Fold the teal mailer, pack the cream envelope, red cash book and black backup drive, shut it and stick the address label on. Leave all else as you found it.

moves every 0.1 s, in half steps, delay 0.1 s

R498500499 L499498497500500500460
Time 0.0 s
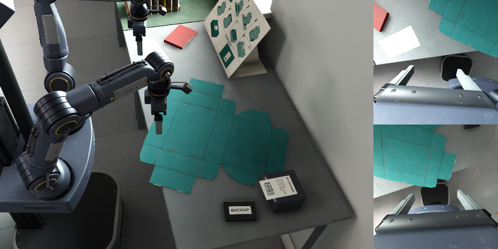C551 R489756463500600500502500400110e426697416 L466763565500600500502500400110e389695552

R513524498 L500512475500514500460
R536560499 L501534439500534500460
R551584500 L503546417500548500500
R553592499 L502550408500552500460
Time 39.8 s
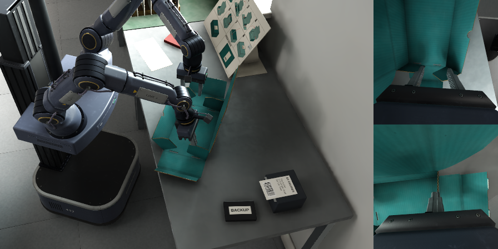C551 R521804473526596492471500404000e438709467 L517794532504600499404504528058e470709591

L488534540
L498518512500500500500
L514508496
L526504492
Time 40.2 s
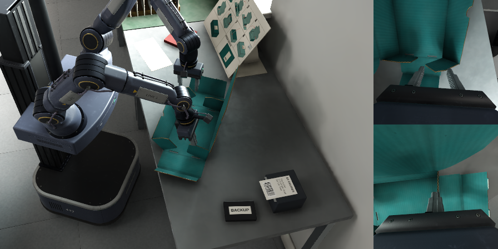C551 R521804473526596492471500404000e438709467 L515800542505600499404505529058e468707597

L530506487
L531510483
L530514480
L529518482
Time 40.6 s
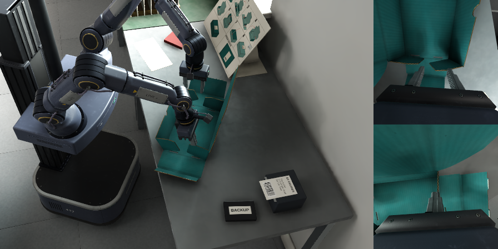C551 R521804473526596492471500404000e438709467 L522800539504600499404504529058e472711594

L528522486
L525524489
L515524494
R499504497501500503500 L503524497
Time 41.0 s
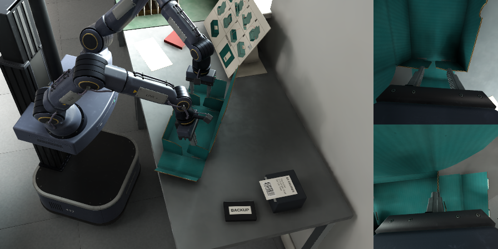C551 R521804473526596492471500404000e438709467 L528803536504600499404504529058e477715590

R492472491502500507500
R484436480504500512500 L496520501
R474424458504500514500
R465442435504500514500
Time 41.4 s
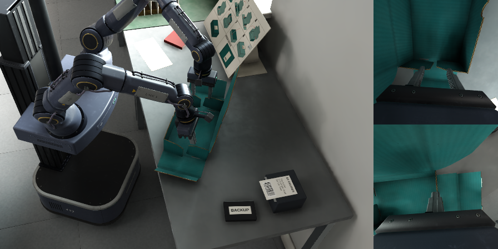C551 R519797471521598494471500404000e436708466 L529804535505600498404506529057e477715590

R461468421506500515500
R459488414505500516500
R462510413503500516500
R465528416504500514500
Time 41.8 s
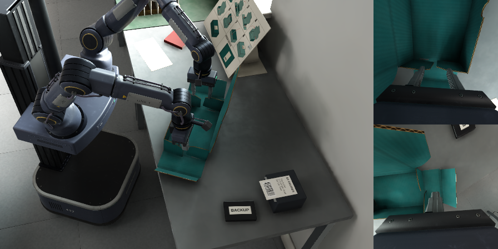C551 R511789455510599497471500404000e430707459 L529804535506600498404506529057e477715590

R465544421502500511500
R468552426501500509500
R476568441
R486582461
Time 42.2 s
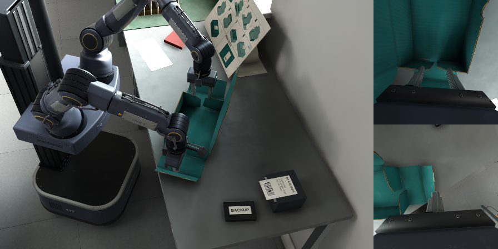C551 R504798437501600500471500404000e431711452 L529804535506600498404506529057e477715590

R494594481500500500500
R497588495
R498554499
R499516502
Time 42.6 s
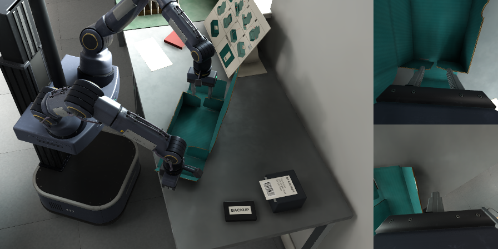C551 R502817432500600500471500404000e436718448 L529804535506600498404506529057e477715590

hold
hold
R511500523500498500500e510506501
R525504546500496500500e520510511
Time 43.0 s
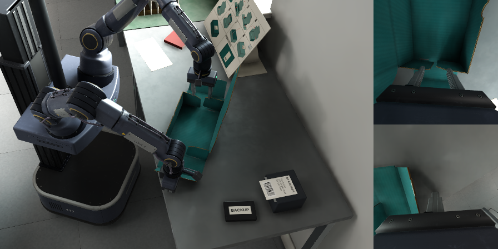C551 R502820432500600500471500404000e437719447 L529804535506600498404506529057e477715590

R531506557500496500500
R528506554
R521502545500498500500
R512498534
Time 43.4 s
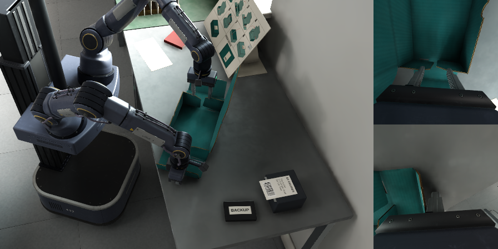C551 R508821443500600500473500404000e441721451 L529804535506600498404506529057e477715590

R506488521
R502476513
R502460513
R502450518
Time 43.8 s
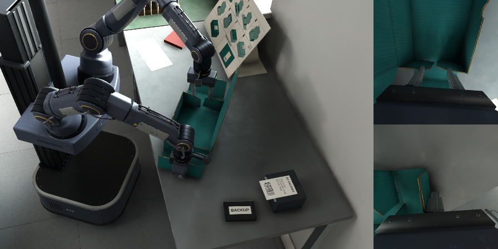C551 R510818448500600500474500403000e442720453 L529804535506600498404506529057e477715590

R507450523
R507452530500500500540
R510450539499500496540
R510448546498500493540
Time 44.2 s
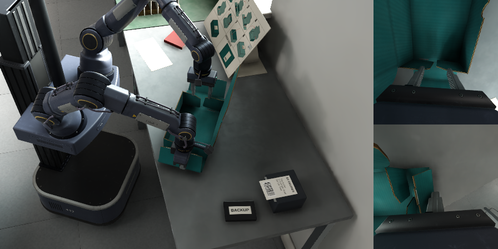C551 R511808452500600500474500403000e440716456 L529804535505600499404505529058e477715590

R509452541499500491540
R507462534499500491540 L497518503501498503500
R509480537498500489534 L496510505503496505500
R509498541498498489500 L496502505504494508500
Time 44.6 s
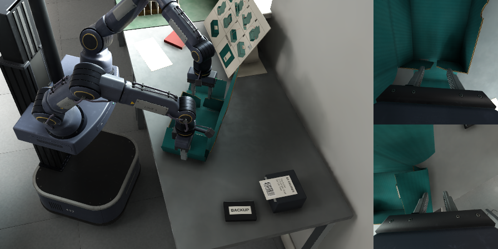C551 R513798460506600498474500404045e436711460 L529804535505600498404505529057e477715590

R508516539497500491500 L497502503502494507500
R507524536499500491500
R507520536499500491500
R507510536498500493482
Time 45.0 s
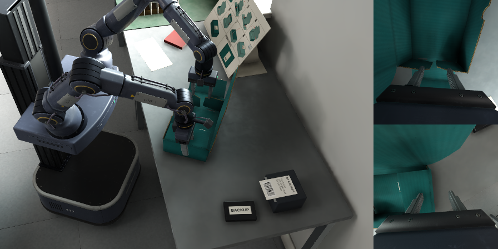C551 R515801468514599496474500403064e436709464 L529803536501600499403501526058e478716589

R506510532498500493500
R505514523496500492500
R502514513497500491500
R501514504498500489500
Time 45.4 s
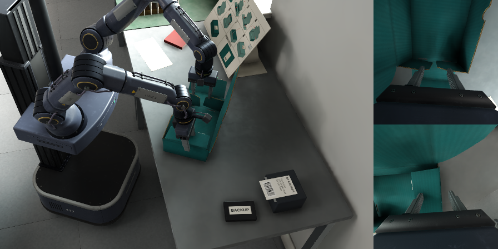C551 R517803475519598495474500403062e437708467 L529803535501600499403501526058e478716589

R499526497495500484500
R499542497493500477500
R499548497492500472500
R497546497492500472461
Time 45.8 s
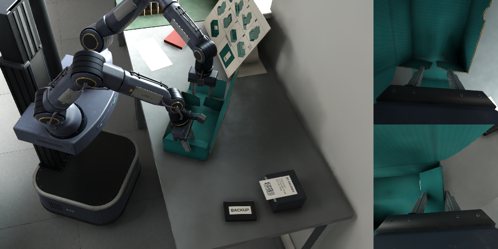C551 R517809475532594491474500403046e436707469 L529803536501600499403501526058e478716589

R494534498494500481500
R495520496496500492500
R496514488499500497500
R494512481
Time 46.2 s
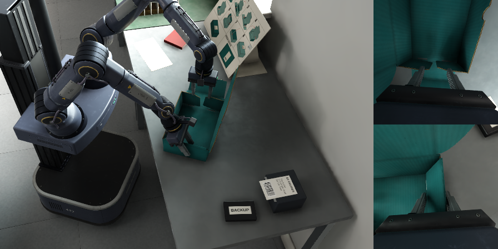C551 R517816475545588488474501403047e437706477 L529803536501600499403501526057e478716589

R494510481
R496510488
R497516495
R498518499
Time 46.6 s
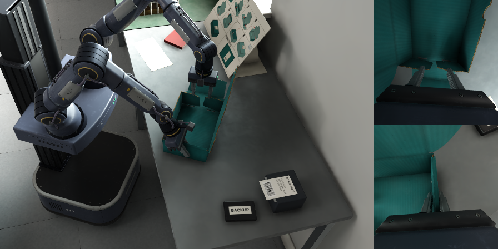C551 R516817471546588488474501403013e438706475 L529803535501600500403501526058e478716589

R500524500
R500530500
R499534502
R499538502
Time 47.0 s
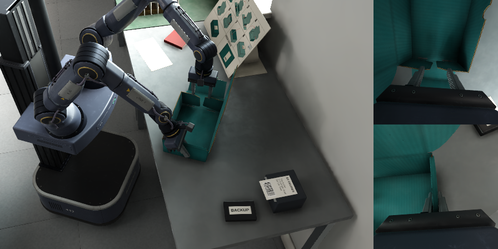C551 R516818471546588488474501403010e438707476 L529803535501600499403501526057e478716589

R499540502
R499542502
R501542503
R501544503502498501513
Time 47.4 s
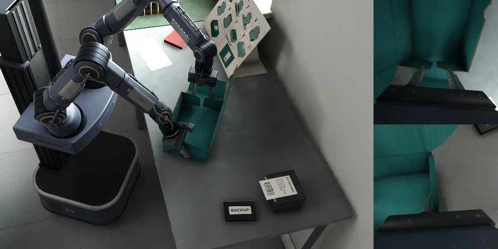C551 R516819471546588487473500404009e439707476 L529803536501600499403501526057e478716589

R501544503
R501544503
hold
hold
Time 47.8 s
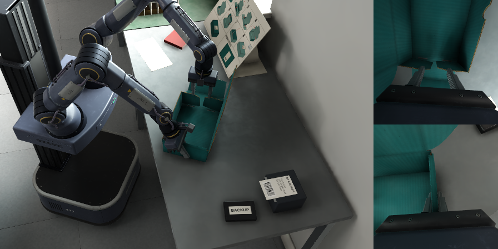C551 R516819471545589488474500404012e439708475 L528803536501600499403501526057e478716589

hold
R505538497496502494500
R505538497
hold
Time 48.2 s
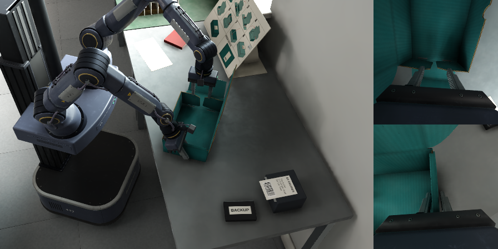C551 R515820472543590490475501403022e439708472 L529803536501600499403501526058e478716589

hold
R505528497 L500510500
R505518497494502492486 L501514498
R505512497 L500516500
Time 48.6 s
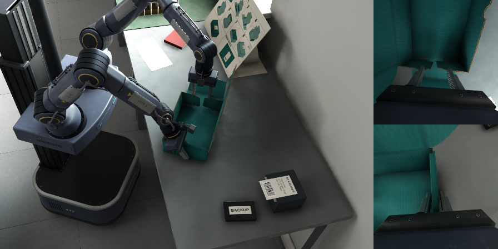C551 R515820472543590490475501403022e439708471 L529804536501600500403501526057e478716589

R505510497 L500518500
R505510497
R503512499 L499514502500496500500
L498492506502478501500
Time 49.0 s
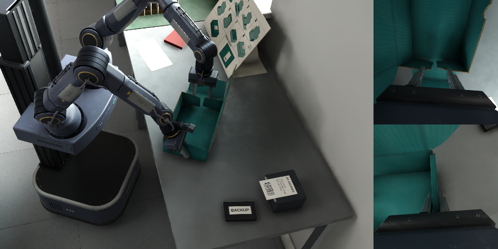C551 R515819471544589489474501403010e438708473 L529804535501600499403501525057e479717589

L496468511502460501500
L501448517500450500500
L504448525498448499500
L511456535500446500500
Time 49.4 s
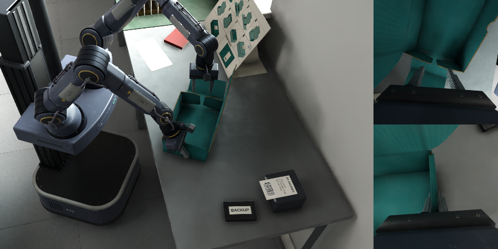C551 R515819471544589489474500403010e438707474 L529796538501600500400501496058e475713589

L517464544500448500500
L521476549500448500500
L521488551500448500500
L520500553500448500500
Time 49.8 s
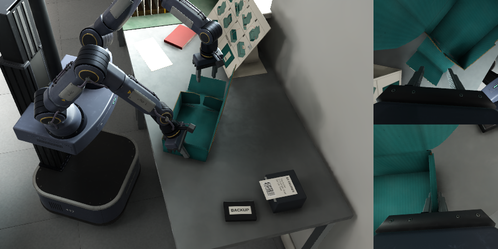C551 R515819471544589488474500403009e438707474 L533790548501600500410501457058e472710592

L520508553500450500500
L521514556500450500500
L519516557500448500500
L519518557500450500500
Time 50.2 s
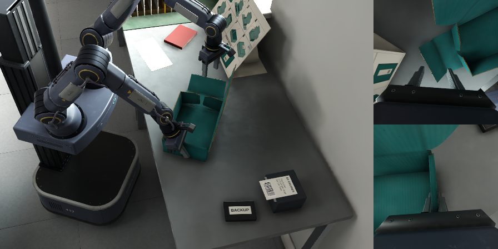C551 R515819471544589488475500403009e438707474 L538792560500600500433500426058e471710595

L521520558500450500500
L520526560500450500500
L521538564500454500500
L516560554500472500500
